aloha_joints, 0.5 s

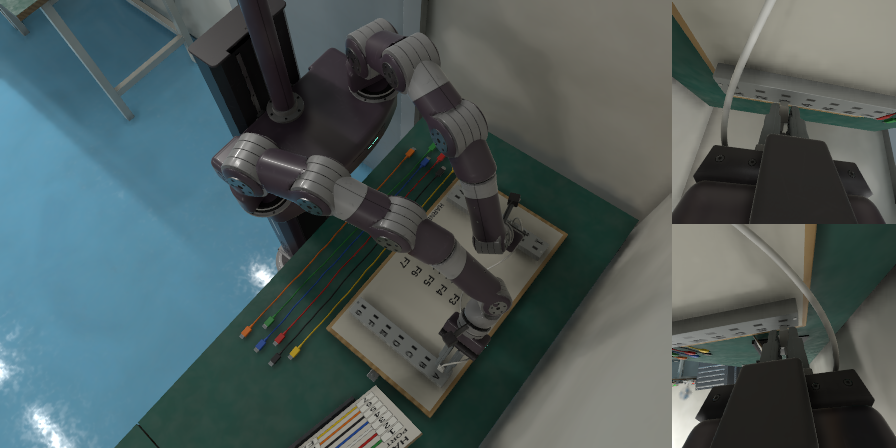R joints -15 81 10 45 138 -63 131, 573 -186 81, 0 -61 -79, 100 0 0, 15. L joints -17 61 30 62 133 -52 146, 494 188 84, -1 61 -79, -100 -1 0, 15. Torso joints 821. Base. Camera 613 -428 1305, -35 26 -90, 75 66 -10
[-0.305, 1.059, 0.520, 1.078, 2.319, -0.910, 2.543, 0.16, -0.268, 1.418, 0.177, 0.778, 2.410, -1.095, 2.292, 0.16, 0.821, 0.000, 0.000, 0.000]

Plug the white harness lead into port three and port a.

[-0.309, 1.089, 0.519, 1.058, 2.315, -0.904, 2.555, 0.00, -0.273, 1.459, 0.164, 0.743, 2.411, -1.096, 2.297, 0.00, 0.821, 0.000, 0.000, 0.000]
